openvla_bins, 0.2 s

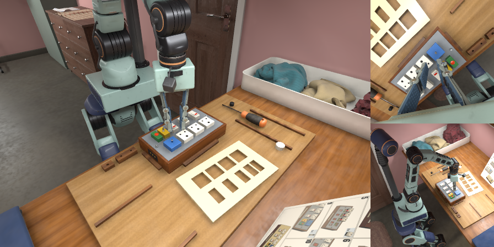R -28 -1 602, 1 79 61, -98 14 -16, 25. Base. Camera 1278, -1 -79 -61

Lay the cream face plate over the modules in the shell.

139 133 122 126 80 90 46 128 128 128
